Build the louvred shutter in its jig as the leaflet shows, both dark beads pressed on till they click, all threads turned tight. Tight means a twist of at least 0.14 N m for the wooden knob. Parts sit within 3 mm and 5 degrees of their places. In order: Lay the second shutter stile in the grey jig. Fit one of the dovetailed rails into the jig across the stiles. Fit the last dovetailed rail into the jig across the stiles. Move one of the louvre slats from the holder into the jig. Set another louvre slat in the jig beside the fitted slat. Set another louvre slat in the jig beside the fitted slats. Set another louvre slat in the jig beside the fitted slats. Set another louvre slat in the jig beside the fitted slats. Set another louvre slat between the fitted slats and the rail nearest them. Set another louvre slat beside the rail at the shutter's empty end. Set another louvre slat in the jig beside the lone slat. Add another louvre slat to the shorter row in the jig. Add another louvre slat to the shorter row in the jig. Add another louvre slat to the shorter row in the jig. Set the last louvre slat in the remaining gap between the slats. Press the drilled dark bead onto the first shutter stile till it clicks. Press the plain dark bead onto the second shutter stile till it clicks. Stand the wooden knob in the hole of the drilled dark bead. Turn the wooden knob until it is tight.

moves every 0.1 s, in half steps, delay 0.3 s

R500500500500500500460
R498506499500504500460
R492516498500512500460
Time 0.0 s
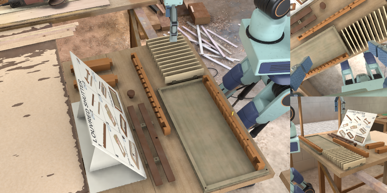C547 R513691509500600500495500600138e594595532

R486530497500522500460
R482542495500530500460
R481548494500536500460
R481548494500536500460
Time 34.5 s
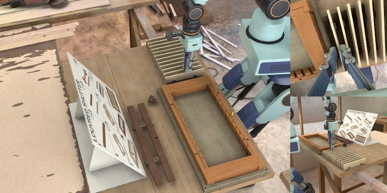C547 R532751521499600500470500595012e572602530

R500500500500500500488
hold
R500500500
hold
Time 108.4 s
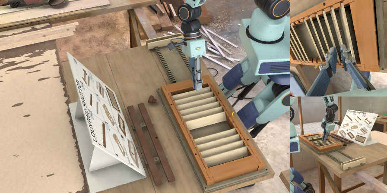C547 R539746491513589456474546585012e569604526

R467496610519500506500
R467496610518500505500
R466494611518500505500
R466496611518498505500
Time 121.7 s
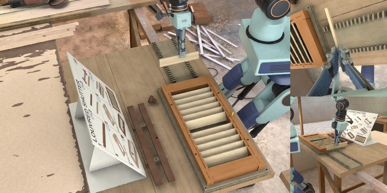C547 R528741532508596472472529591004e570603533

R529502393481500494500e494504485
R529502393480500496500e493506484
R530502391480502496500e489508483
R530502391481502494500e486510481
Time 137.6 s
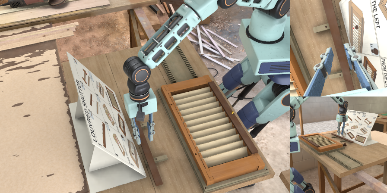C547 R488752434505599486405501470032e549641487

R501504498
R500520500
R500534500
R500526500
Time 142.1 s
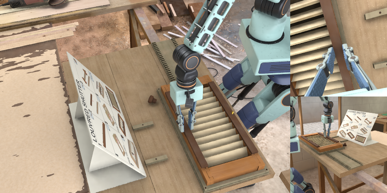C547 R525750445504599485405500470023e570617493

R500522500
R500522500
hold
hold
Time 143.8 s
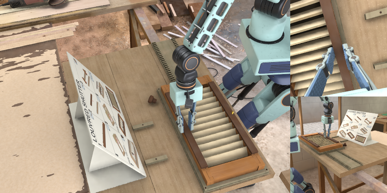C547 R525750445504599485404499470029e569617493

R499456502501502498516
R494446511504512497500
R486450517507522495500
R481472522509530491500
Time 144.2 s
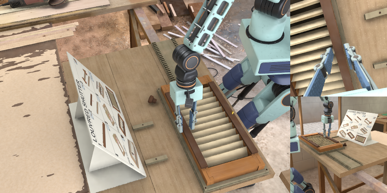C547 R525748444504599485404499470032e570616494

R478494527510534490500
R477504529510534490500
R477504529510534490500
R478504527511534492500e491516484
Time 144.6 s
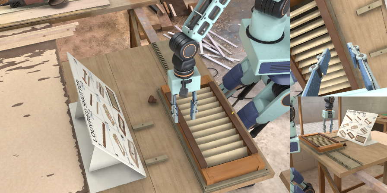C547 R523739447505599488402503481048e573613496

R478504527511534492500e492516482
R479502525509534491500
R478502527509536491500
R477504529512534491500
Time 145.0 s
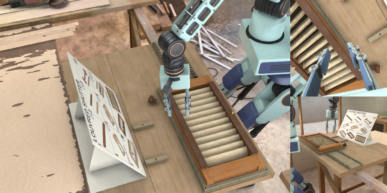C547 R518739454511599494401512511048e570616494

R478504527512534491500
R478504527509534491500
R479502525509534491500
R478502527509534491500
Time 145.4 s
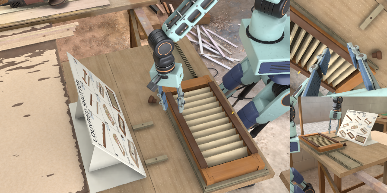C547 R513740460517599498409516537048e567620491

R478504527509534491500
R478504527509534491500
R478502527509534491500
R477502526510534490500
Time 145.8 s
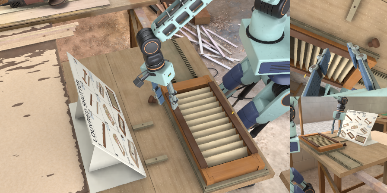C547 R509741466523597500423518561048e562624490

R477504526512534491500
R478504524511534492500e477528496
R479502525509534491500e478526499
R478502527509534491500
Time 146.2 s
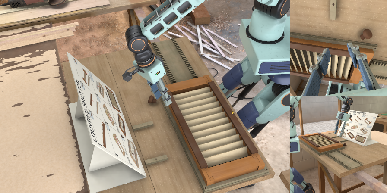C547 R504741472530595500443518580048e556629491

R478504527509534491500
R478504527509534491500
R478504527509534491500
R477502526509534491500
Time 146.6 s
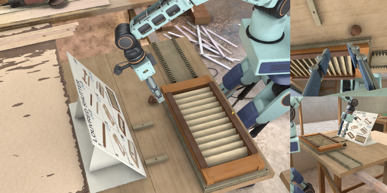C547 R499742477537593499467514593048e550635491

R479502525509534491500
R478504527512534491500
R479508525509532491500
R483526518508526493500
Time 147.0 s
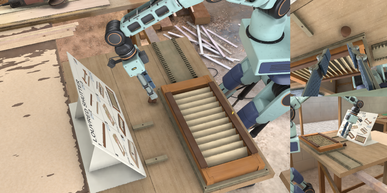C547 R494742483542591495493509599048e544641494

R488542514505518496500
R493554508504510497500
R498548504
R501528498
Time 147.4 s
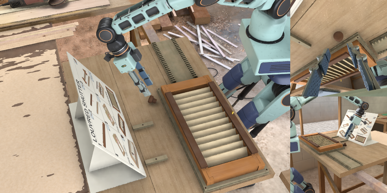C547 R490745488546588491516501599048e538647498

hold
R500500500499500502500
hold
hold
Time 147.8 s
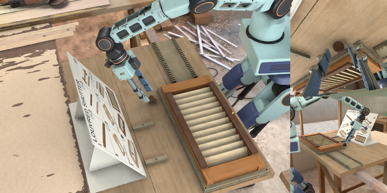C547 R489754489547588491521499598048e535653498

R505510498
R510520499e502510488
R513524498501502498500
R513522498
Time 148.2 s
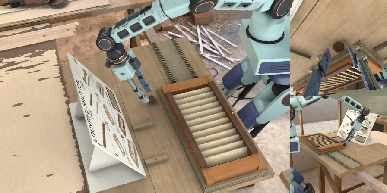C547 R489754489547588490521500598048e535653498

R507514499
hold
R500500500
R500500500500500500470
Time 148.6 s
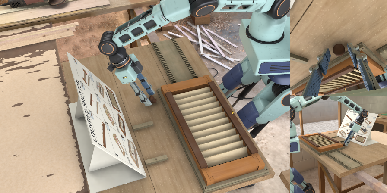C547 R492759489547588490522499598048e536654496

hold
hold
hold
hold
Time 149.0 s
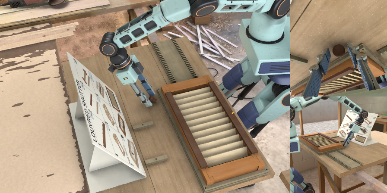C547 R492760489547588490522499598044e536655496

hold
hold
hold
Re496494511
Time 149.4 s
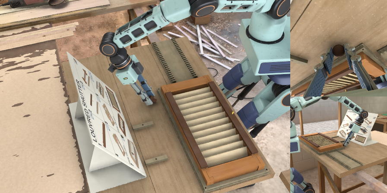C547 R492760489547588490522499598030e536655496

Re491484529
Re487480541
Re485484544
R500500500e486486547
Re486488547
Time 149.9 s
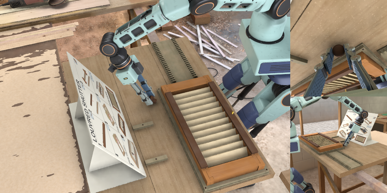C547 R492760489547588490522499598030e535653499

Re484492546
Re485496544
R500500500e486498547
Re486500550
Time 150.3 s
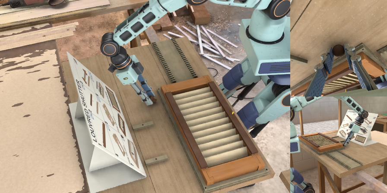C547 R492760489547588490522499598030e532650508

R500496500e489502542
R500482500e498492524
R500468500
R500454500
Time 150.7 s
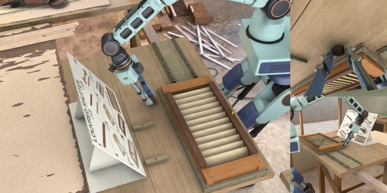C547 R492760489547588490522499598030e529649519

R505440498500500500500
R517422494502500505500
R537422486504500514500
R563448477507500524500
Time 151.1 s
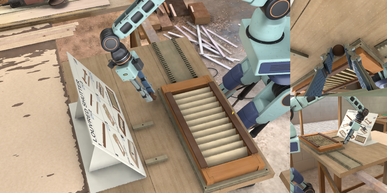C547 R492753489547588490522499598030e530646522

R583476473508500532500
R589490471509502534500
R591496472509502537500
R589498471510502535500
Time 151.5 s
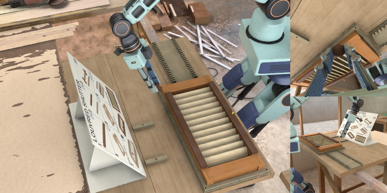C547 R500739486537593492522499597030e542627521

R589496471509502534500
R590496469509502534500
R589496471510502535500
R589496471510502535500
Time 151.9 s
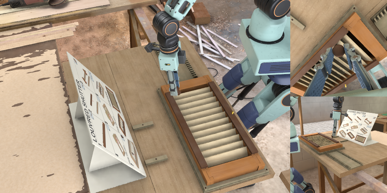C547 R519737479510599498524499597030e566608517

R587496470509502534500
R587496470509502534500e568494476
R588496469510502535500
R588496469510502535500
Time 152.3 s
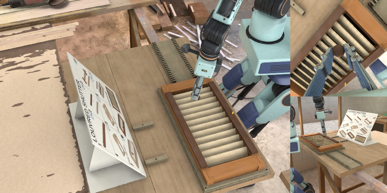C547 R538736473483598505525499597030e588600512

R585498469509502534500e542516448
R580506471507502533500e537526436
R565518477506502526500e541534429
R540534485503502515500e537536436
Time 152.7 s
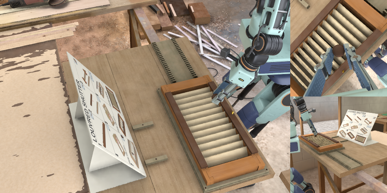C547 R555736467461591511526499597030e602600505

R517538494501502507500
hold
R500506500
hold
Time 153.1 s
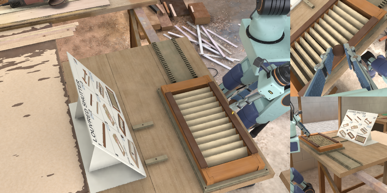C547 R572739461441579517527500596030e610607491

hold
R500504500
R500510500501500503500
R501512498
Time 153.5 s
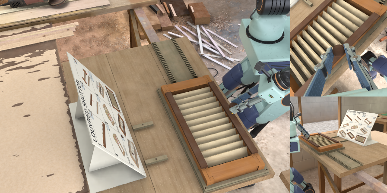C547 R572742461440578517528500596030e611609488

R501510498
R501514498
R501516498
R501516498
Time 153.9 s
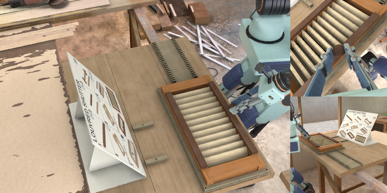C547 R572743461439577518528500596030e612610486

hold
hold
hold
R505498496
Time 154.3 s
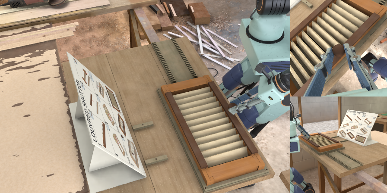C547 R572744461438576518528500596030e612611485

R501482498
R499482497
R500492500
hold
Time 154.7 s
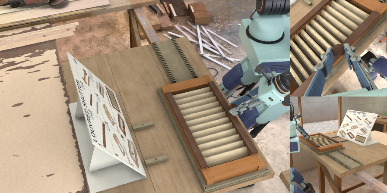C547 R572745461439577518528500596030e612611485

hold
hold
R500502500504500500500
R500504500509500500500
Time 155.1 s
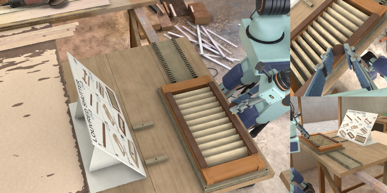C547 R572742461439578517528500596030e612609487

R499504497511500501500
R499504497511500501500
R500502500
hold
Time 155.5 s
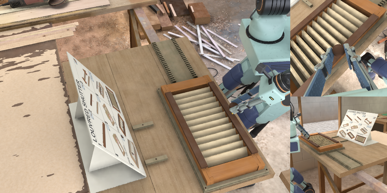C547 R572743461439577521528496596030e611610486

hold
hold
R501504498503500504500
R501508498505500507500
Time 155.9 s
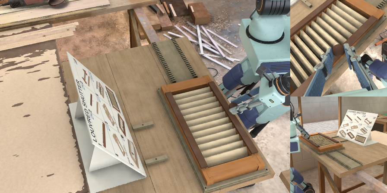C547 R572743460439576523528493596030e611612484

R501510498
R500510500
R497512501500500500500
R500508500
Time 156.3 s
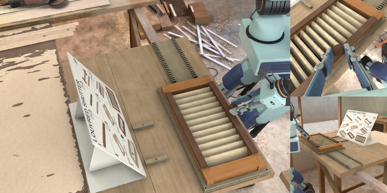C547 R572744460437574525528492596030e612613481

hold
R498504499
hold
hold
